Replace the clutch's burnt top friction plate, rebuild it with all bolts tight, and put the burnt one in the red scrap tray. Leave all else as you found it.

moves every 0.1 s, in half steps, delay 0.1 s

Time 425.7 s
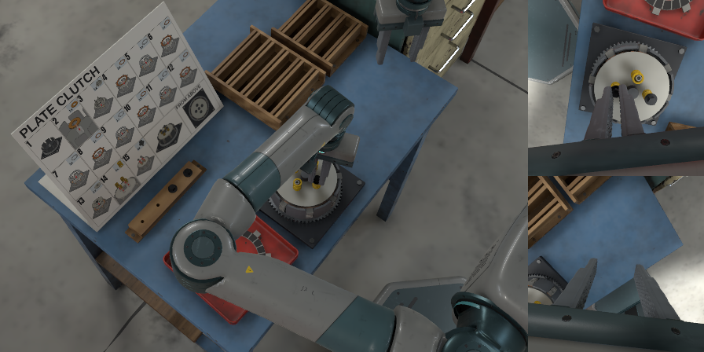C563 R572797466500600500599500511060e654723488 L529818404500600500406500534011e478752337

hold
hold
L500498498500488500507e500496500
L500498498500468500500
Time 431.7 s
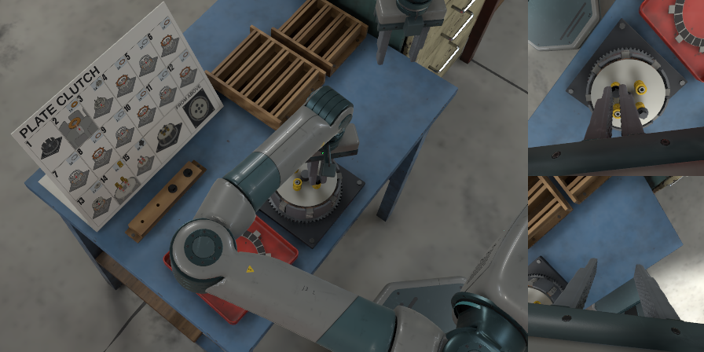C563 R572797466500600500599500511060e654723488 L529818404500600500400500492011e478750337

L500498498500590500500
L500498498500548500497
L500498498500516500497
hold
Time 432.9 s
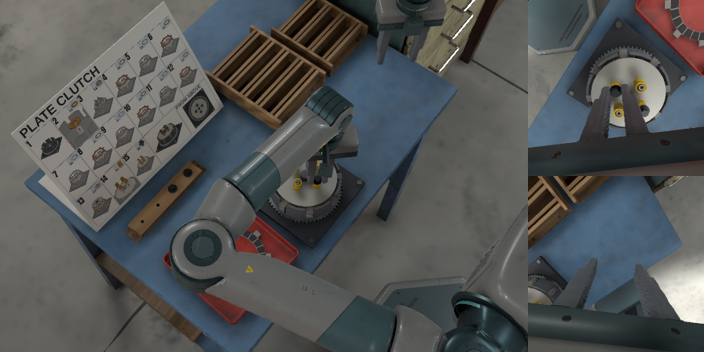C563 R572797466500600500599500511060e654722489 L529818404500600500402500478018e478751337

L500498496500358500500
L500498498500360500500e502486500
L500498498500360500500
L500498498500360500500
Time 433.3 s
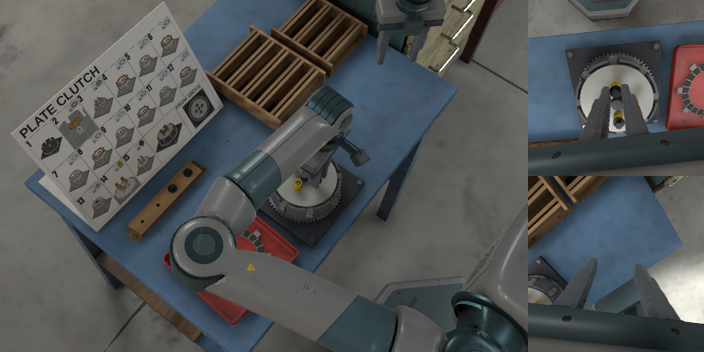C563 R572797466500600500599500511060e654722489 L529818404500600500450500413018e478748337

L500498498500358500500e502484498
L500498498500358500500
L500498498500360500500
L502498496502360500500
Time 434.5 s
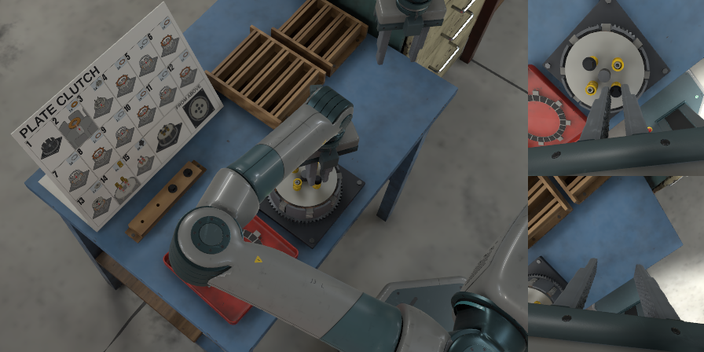C563 R572797466500600500599500511060e654722489 L529818404500600500592500540018e480738336

L500498498500360500500
L500498498500358500500e508476503
L500498496500364500500
L500498498500392502500
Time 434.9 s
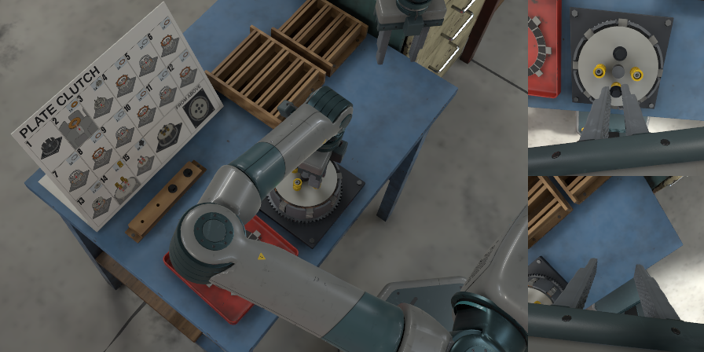C563 R572797466500600500599500511060e654722489 L529818404500600500533500595018e480735336

L500500496500426502500
L500498498500460500500
L500498498500486500490
L500498498500510500500
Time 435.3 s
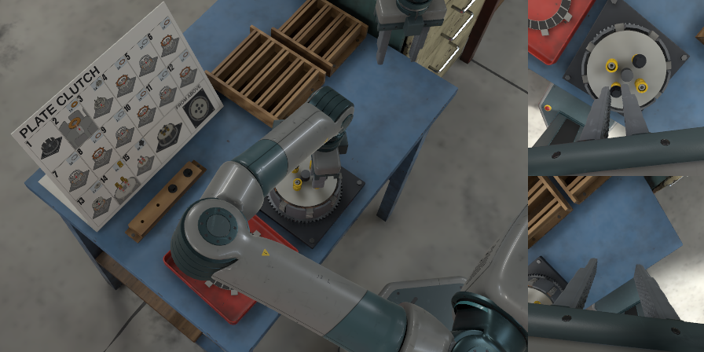C563 R572797466500600500599500511060e654722489 L529818404500600500490500599018e481732337

L500498498500532500500
L500498498502566500500
L500498498502596500500
L500498498500618500497e494522499
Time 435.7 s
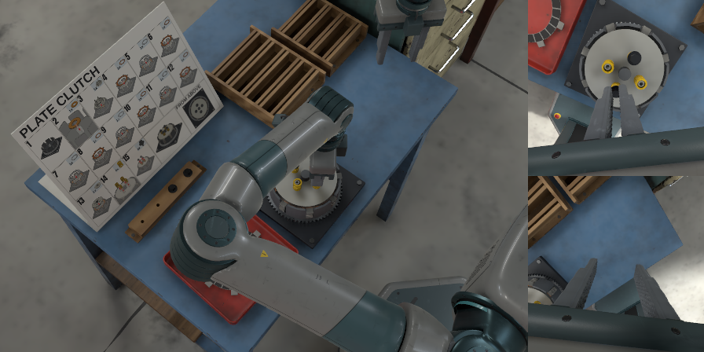C563 R572797466500600500599500511060e654722489 L529818404500600500513500599011e481733337

L500498498500626500497
L500498498500628500497
L500498496500628500497
L500498496500628500497e494520499
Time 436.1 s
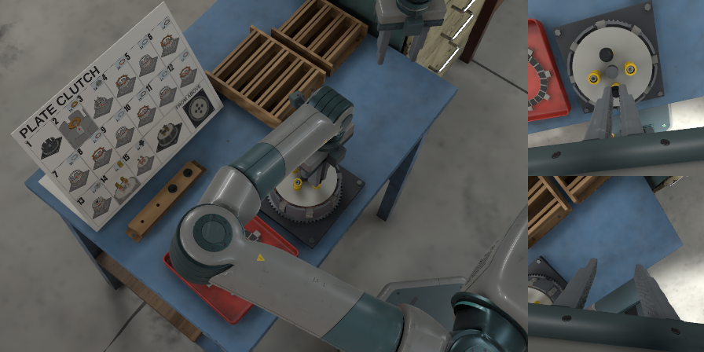C563 R572797466500600500599500511060e654723488 L529818404500600500576500565011e480737336

L500498496500628500500
L500498496500628498497
L500498496500628498500
L500498496500630500500e496518500
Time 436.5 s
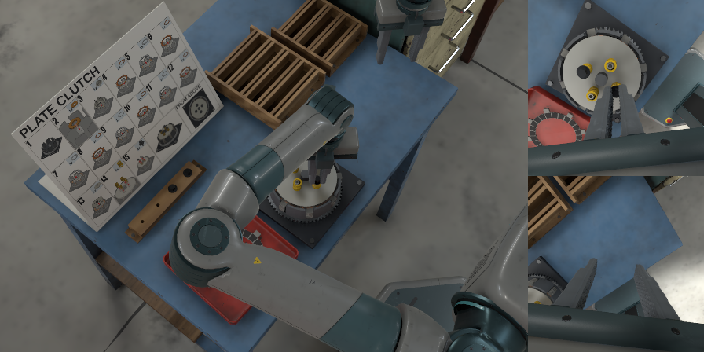C563 R572797466500600500599500511060e654722489 L529818404500600500600500495011e479740336

L500498496500630500500
L500498496500630500500
L500498496500622500500
L500498498500586500497
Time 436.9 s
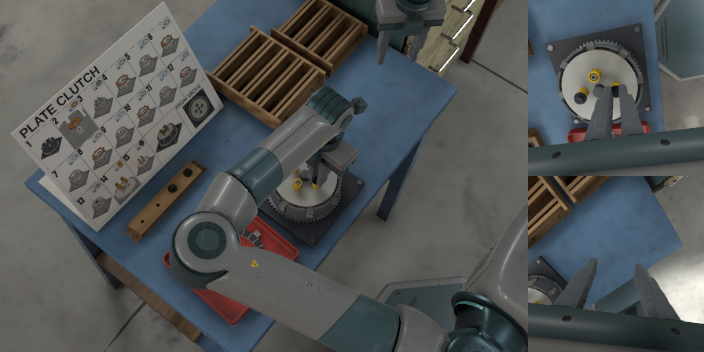C563 R572797466500600500599500511060e654723488 L529818404500600500568500427011e479743336

hold
L500498498500514500500
hold
hold
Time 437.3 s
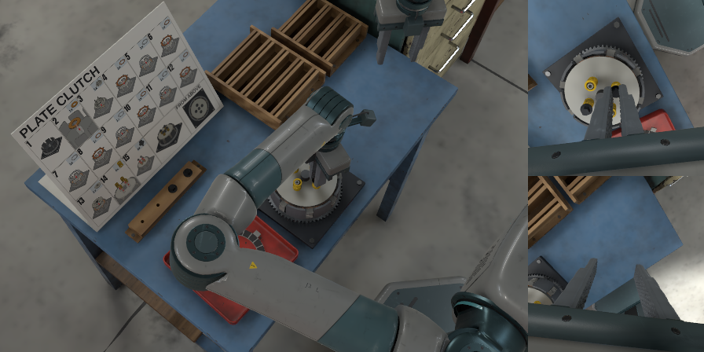C563 R572797466500600500599500511060e654723488 L529818404500600500545500411011e478745336

hold
hold
L500498496500500500510
L500498496500500500507
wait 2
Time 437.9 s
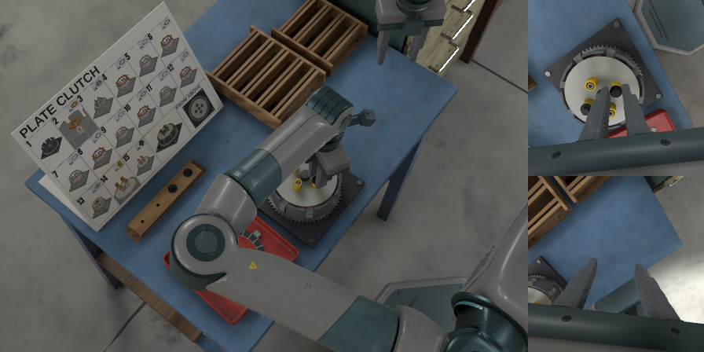C563 R572797466500600500599500511060e654723488 L529818404500600500545500411018e478745336

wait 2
L500482498
L494466499500498500500
L468454500500486500500e498470482
L436454500500470500500
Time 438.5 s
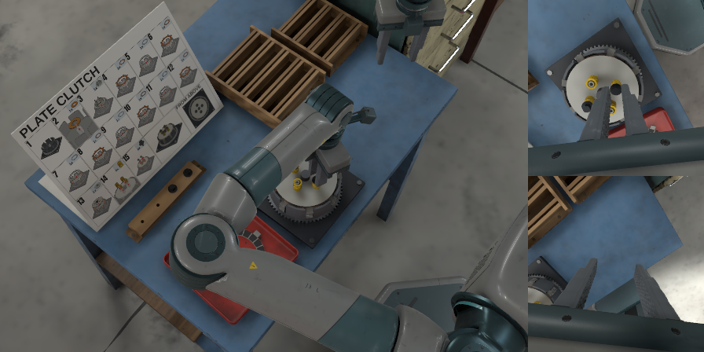C563 R572797466500600500599500511060e654723488 L529815404500600500546500411018e478744336

L393466503500448500500
L363482503500434500500
L344498505500424500500
L338510504500422502500
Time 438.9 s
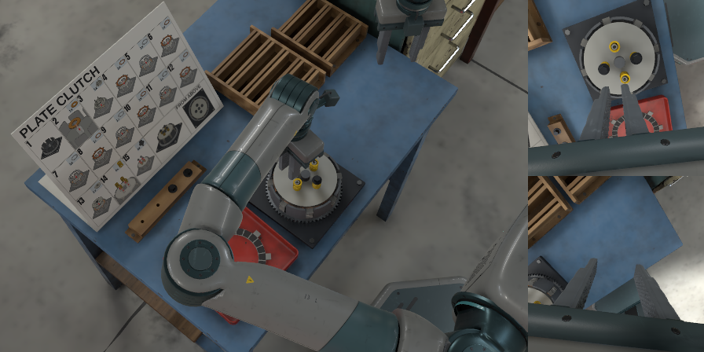C563 R572797466500600500599500511060e654722489 L511810405501600500570499429018e476740329

L338518504500422502500
L340526505500422502500
L340534507502422502500e493524489
L344544507502424502500e497524508
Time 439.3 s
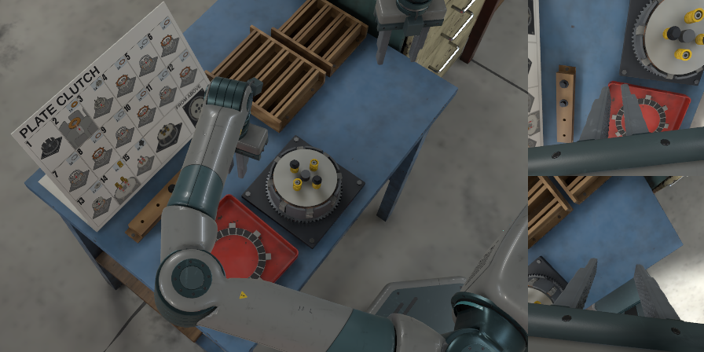C563 R572797466500600500599500511060e654722489 L483814406502600499595498467018e474744322

L348556506501428504500e498536516
L360568505500432504500e503544527
L391578503500448504500
L427578503501464504500
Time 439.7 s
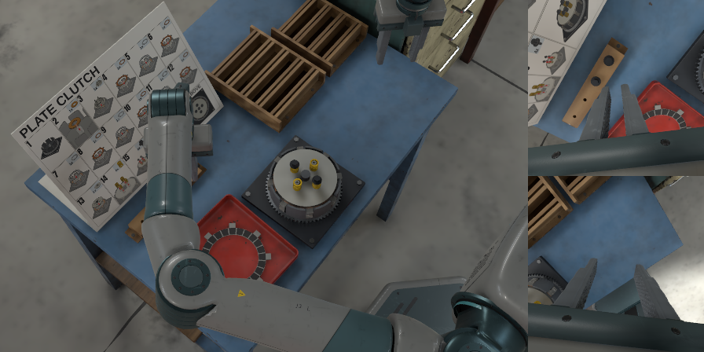C563 R572797466500600500599500511060e654722489 L458823407501600500600499510018e473749323

L464558502501482504500
L486534500
hold
hold
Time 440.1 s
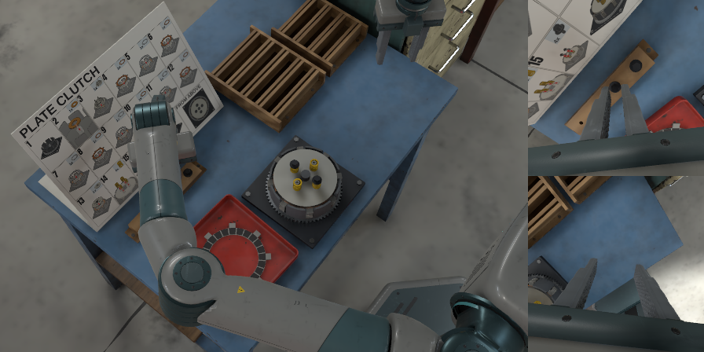C563 R572797466500600500599500511060e654723488 L451833408500600500598500521018e473755326

L502498500500500500500
hold
hold
L500504498
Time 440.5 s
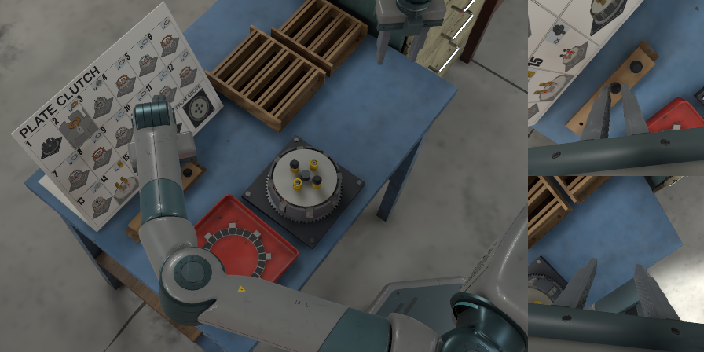C563 R572797466500600500599500511060e654723488 L451833408500600500598500521018e474755326

L498510500
L498518500
L500522500
L500518498
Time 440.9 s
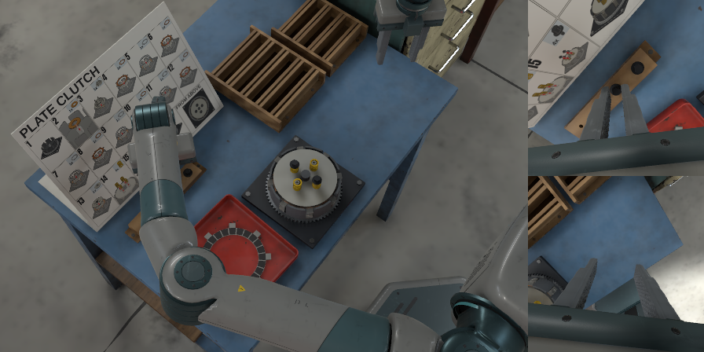C563 R572797466500600500599500511060e654723488 L450835408500600500598500521018e474756327

hold
hold
hold
L502498498502500500482
hold
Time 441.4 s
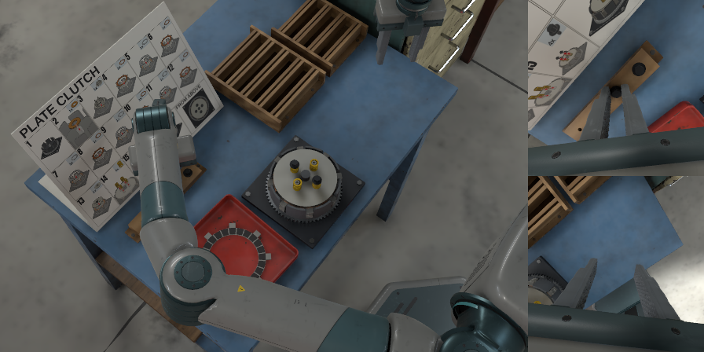C563 R572797466500600500599500511060e654723488 L450837408500600500598500521018e474758327

hold
L500498498500500500500
L500496498
L500480498
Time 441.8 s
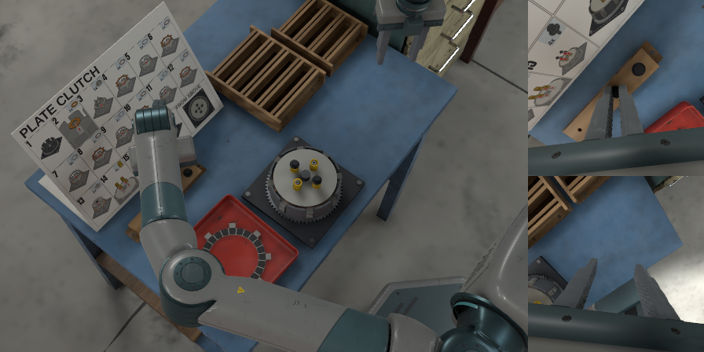C563 R572797466500600500599500511060e654723488 L450837408500600500598500521011e473758326

L502460498
L510432497500492500500
L523412497500482500500
L553398494500456500500
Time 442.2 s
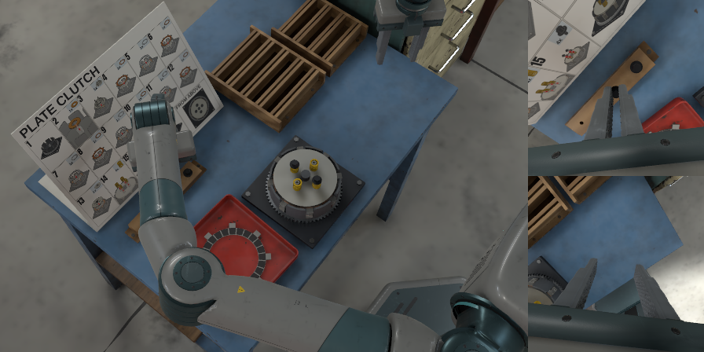C563 R572797466500600500599500511060e654723488 L451830408500600500597500523011e473755326

L584396492500432500500
L608410489500412500500e506426485
L620428489498402498500e509428489
L624448487498398498500e511438493
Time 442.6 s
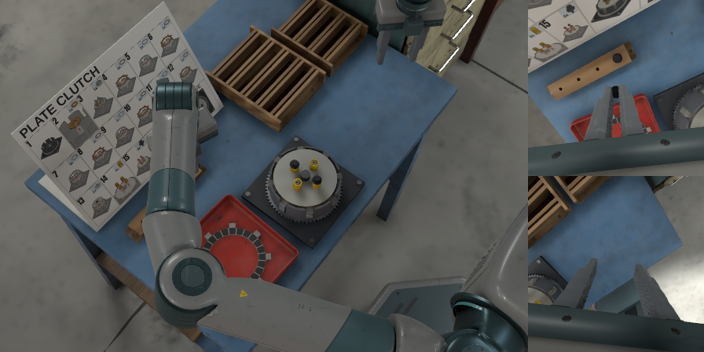C563 R572797466500600500599500511060e654723488 L465814407499600501581500559011e474744322

L626462487500396498500e512448499
L626472487500396498500e517446508
L626480489500396498500e532414518
L628488489500396496500e541402525
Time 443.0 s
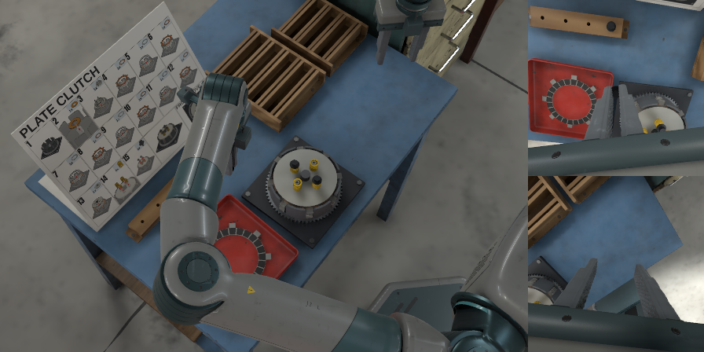C563 R572797466500600500599500511060e654723489 L486807406499600501532500595011e476733321

L626498487500394498500e543410529
L626508487500394498500e552412539
L617520486498402498500e555422547
L598534490498418498500e547446548
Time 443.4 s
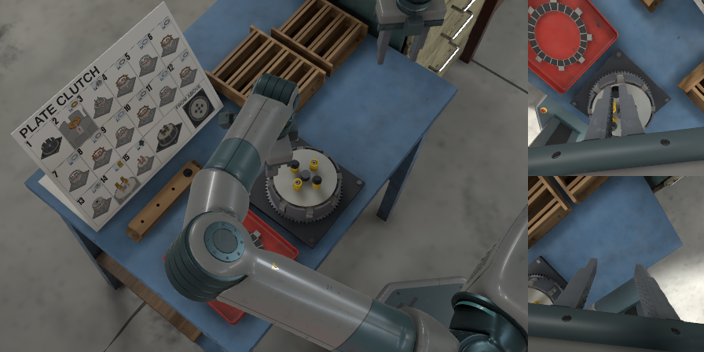C563 R572797466500600500599500511060e654722489 L507808404499600501471499596011e483717325

L572538491500440498500e527478540
L539530495500466498500
L515516496
hold
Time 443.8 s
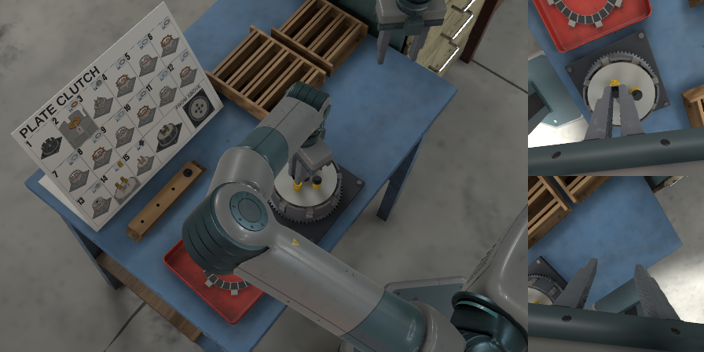C563 R572797466500600500599500511060e654722488 L518813403499600500442500581011e490709332

hold
hold
hold
L500502496
L500504496
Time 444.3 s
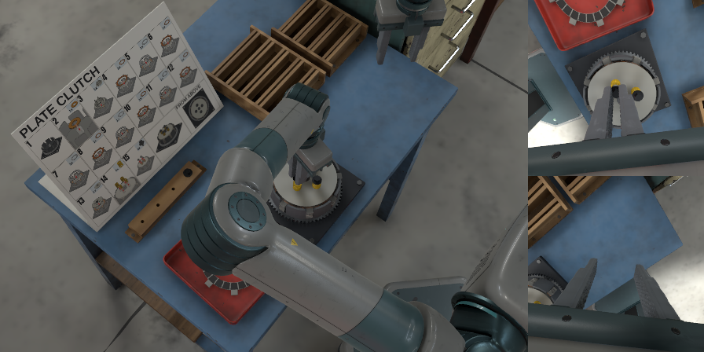C563 R572797466500600500599500511060e654722489 L519814403500600500441500581011e489710332

L500508496
L500508498
L500510498
L500510498
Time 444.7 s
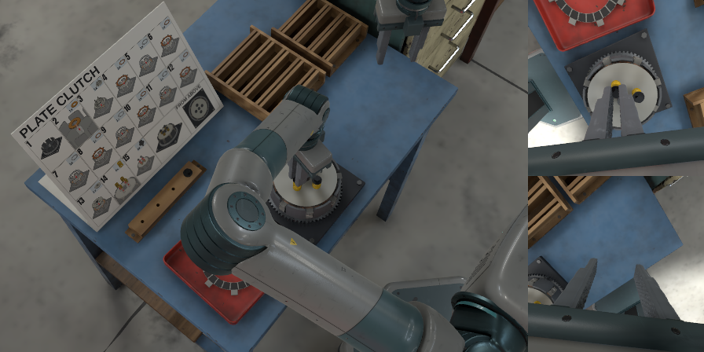C563 R572797466500600500599500511060e654722489 L519815403500600500441500581011e489710332

L500512498
L500512496
L500512496
L500510496
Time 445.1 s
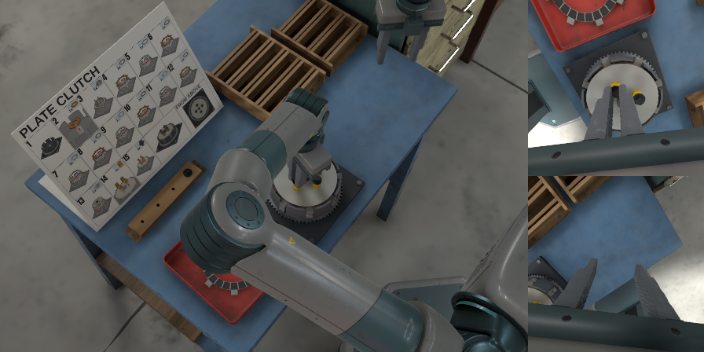C563 R572797466500600500599500511060e654722489 L518818403500600500441500581011e489712333

L500498498
hold
hold
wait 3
L502498498500518500505
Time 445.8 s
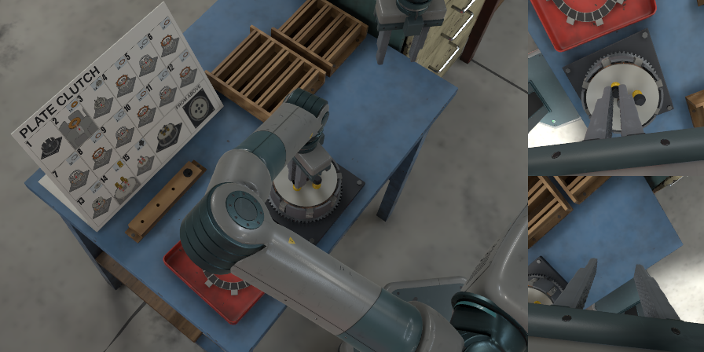C563 R572797466500600500599500511060e654722489 L518818403500600500441500581011e489712333

L502500498500542500500
L502500498500578500500
L502500498502604500500
L502500498502624498500
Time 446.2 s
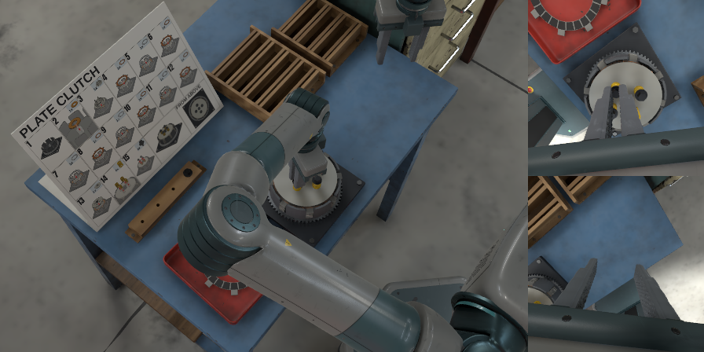C563 R572797466500600500599500511060e654722489 L518818403499600500466500594011e488714333

L502500498500630498500e479540493
L502500498500632498500
L502500498500632500500
L502500498500632500500
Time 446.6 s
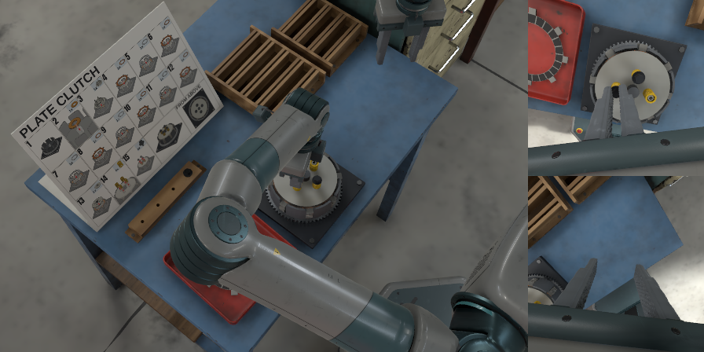C563 R572797466500600500599500511060e654723489 L518818403500600500540500592011e484720332

L502500496500632498500e484536498
L502500496500632498500
L502500496500632498500
L502500496500632500500e488532499
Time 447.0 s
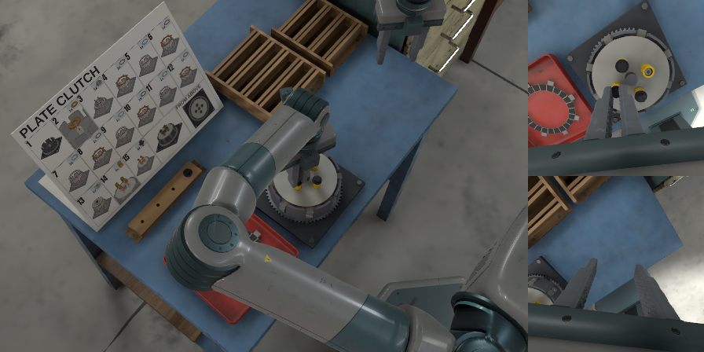C563 R572797466500600500599500511060e654722489 L519818403500600500593500537011e481725331

L502500496500632498500
L502500496500632498500
L500500496500632498500e490526497
L500500496500630500500
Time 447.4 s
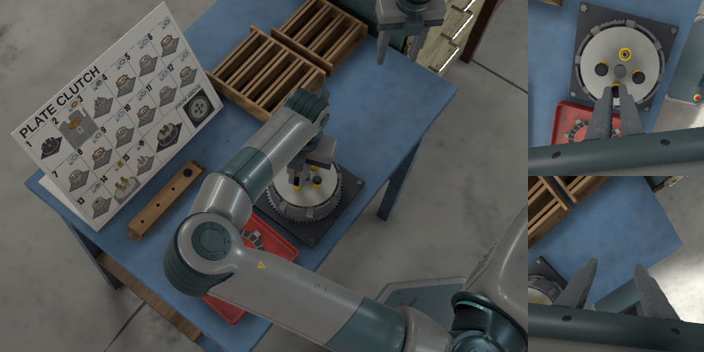C563 R572797466500600500599500511060e654722489 L519818403500600500592500461011e479730330

L500500496500630500500
L500500498500632500500
L500500498500632500500
L500500498500632500500e496524503
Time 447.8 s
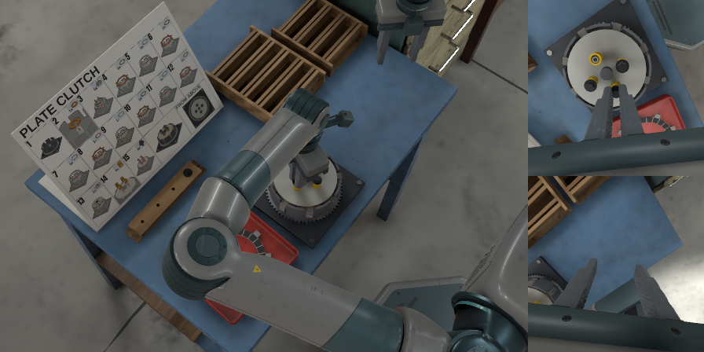C563 R572797466500600500599500511060e654722489 L519818403500600500538500408011e478734330

L500500498500632500500
L500500498500632500500
L500500498500632500500e494522499
L500500498500630500500
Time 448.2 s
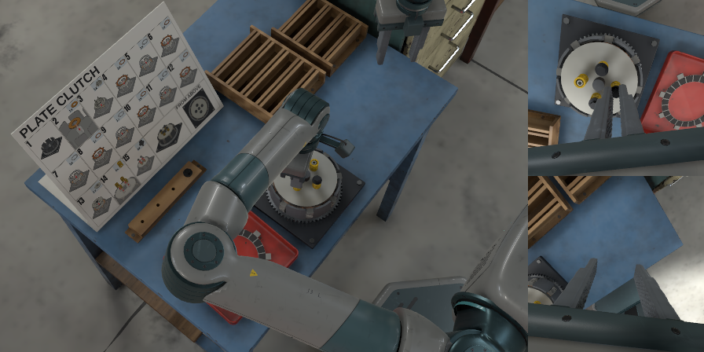C563 R572797466500600500599500511060e654723489 L519818403500600500462500407011e477738330

L500500498500630500500
L500500498500632500500e498520504
L500500498500632500500
L500500498500632500500
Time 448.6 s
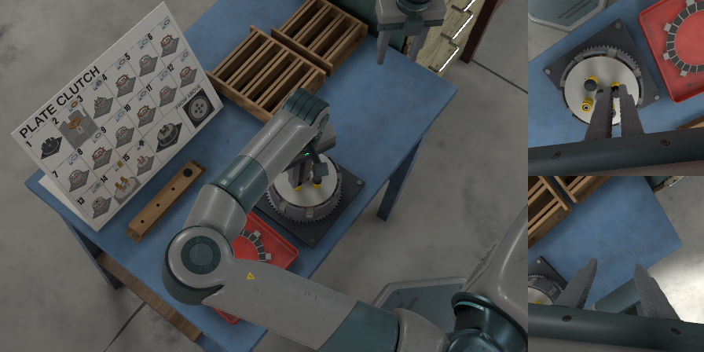C563 R572797466500600500599500511060e654722488 L519818403500600500408500461011e476741330

L500500498500624500500e498520504
L502500498500588500500
L502500498500548500500
hold
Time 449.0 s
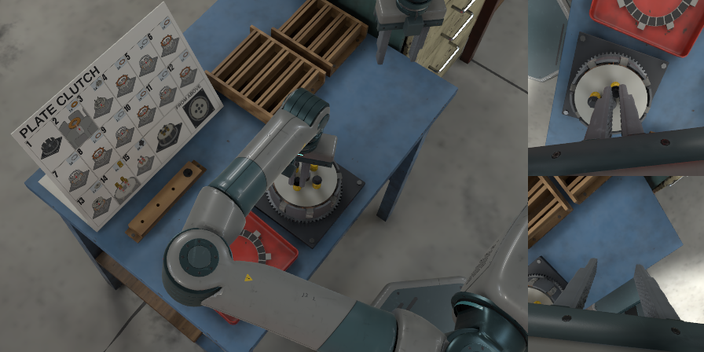C563 R572797466500600500599500511060e654722489 L519818403500600500403500524011e476744330

hold
hold
L502498498500486500510
L502498498500466500507
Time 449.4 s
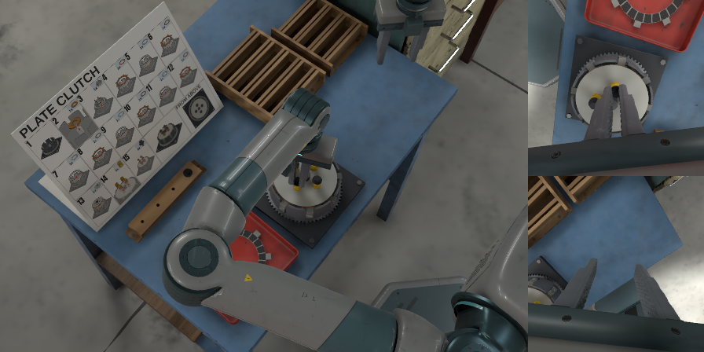C563 R572797466500600500599500511060e654722489 L519818403500600500404500528011e476744330

L500498498500428500500e502490500
L500498498502394500500
L500498498502370500500
L500498498500362500500e504486502
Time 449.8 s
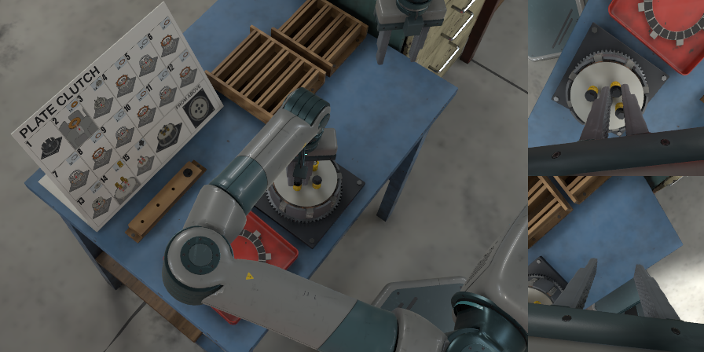C563 R572797466500600500599500511060e654722489 L519818403500600500401500485018e476743330

L500498498500360500500
L500498498500360500500e504478500
L500498498500360500500
L500498496500358500500
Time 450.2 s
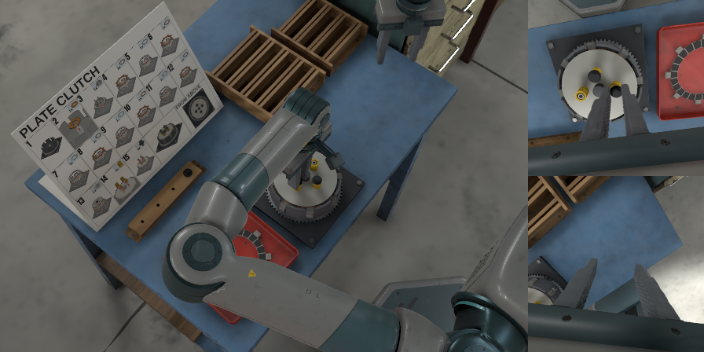C563 R572797466500600500599500511060e654722489 L519818403500600499444499417018e477740330

L500498498502358500500e506480501
L500498498502358500500
L502498498502360500500
L502498498500360500500e506478501
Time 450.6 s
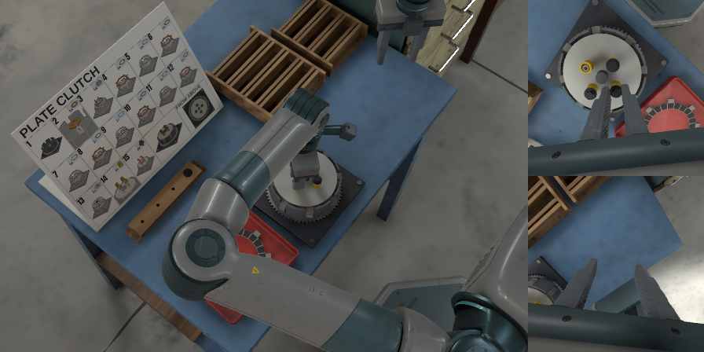C563 R572797466500600500599500511060e654722489 L519818403500600500514500401018e478736330

L500498496500360500500
L500498498500360500500
L500498498500360500500e508474501
L502498498502360500500
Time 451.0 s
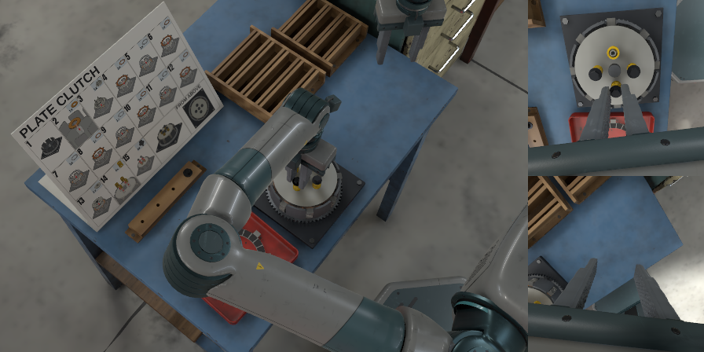C563 R572797466500600500599500511060e654723489 L519818403500600500588500452018e479732330

L500498498500358500500
L500498498502358500500
L498498498500360500500e512472503
L500498498500360500500
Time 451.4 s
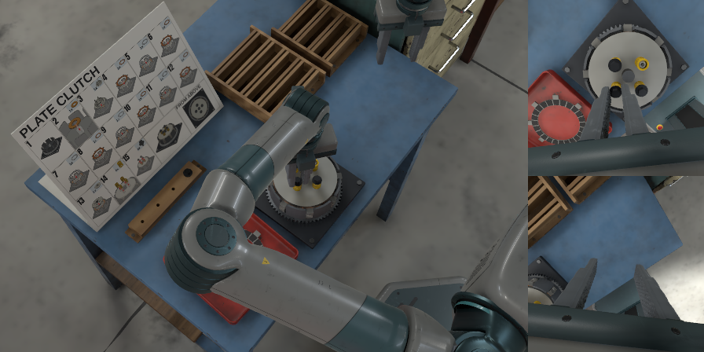C563 R572797466500600500599500511060e654722489 L519818403500600500594500533018e481727331

L500498496500360500500
L500498498500360500500
L500498496500360500500e519466510
L500498498500364500500
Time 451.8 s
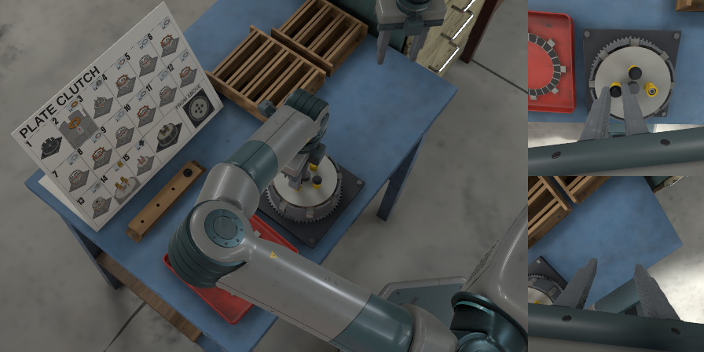C563 R572797466500600500599500511060e654723488 L519818403500600500539500592018e483722331

L500498498500392502500
L502498498500426500500
L500498498500460500500
L500498498500486500491
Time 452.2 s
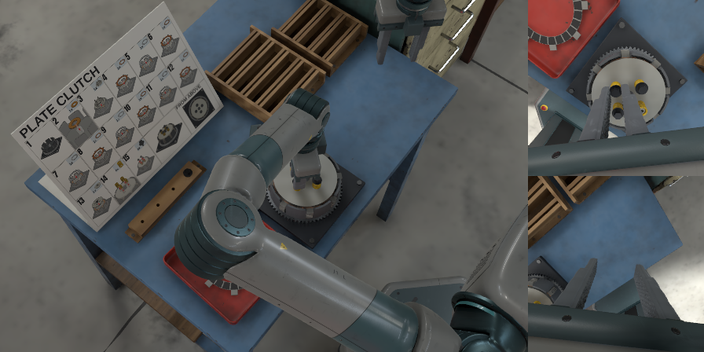C563 R572797466500600500599500511060e654722489 L519818403500600500480500598018e486716332

L500498496500508500500
L500498498500532500500
L500498498500566500497
L500498498500600500497
